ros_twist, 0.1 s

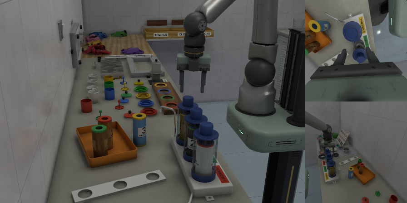R 350 138 270, 0 0 -100, -98 21 0, 60. Base. Camera 635 1209 660, -12 -92 -37, -99 13 0

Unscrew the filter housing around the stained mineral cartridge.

twist: {linear: {x: 0.004, y: -0.117, z: -0.128}, angular: {x: 0.04, y: -0.01, z: -0.19}}
gripper: {position: 0.060}
cmd_vel: {linear: {x: 0.000, y: 0.000}, angular: {z: 0.00}}
